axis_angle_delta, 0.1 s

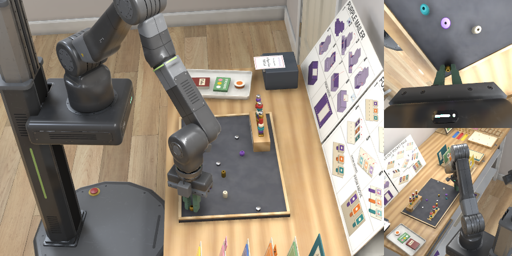R 417 -397 31, 0 0 -100, 94 -35 0, 15. Camera 597 -1517 1244, -11 76 -64, 99 9 -6

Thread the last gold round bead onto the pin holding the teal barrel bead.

position: 0.0 1.1 3.0; rotation: 0.13 0.11 -0.99 0.5; gripper: 0.0
